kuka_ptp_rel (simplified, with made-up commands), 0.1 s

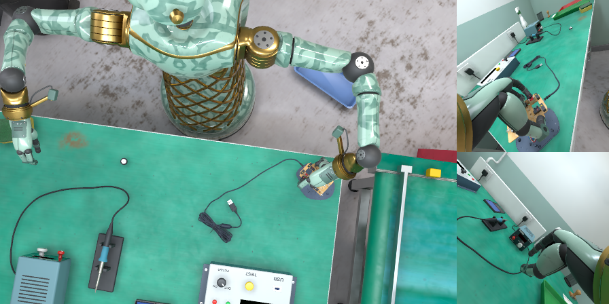R joints 158 109 50 123 75 62 -166, 398 -331 903, 40 5 -92, 91 11 40, 10, tips 12 23 105, 13 56 105, 5 37 62. L joints 99 91 85 86 -56 -77 -40, 337 356 820, -18 -20 -96, -80 60 2, 28, tips 15 -12 92, 14 -68 92, 5 -38 53. Torso joints 536. Camera 443 167 2066, -10 -2 -99, -14 99 -1

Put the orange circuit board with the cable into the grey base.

R: GRIP(10.9)
L: PTP_REL {A1 -0.89, A2 -0.19, A3 -1.19, A4 -0.39, A5 0.62, A6 1.19, A7 -1.77}
L: GRIP(13.4)
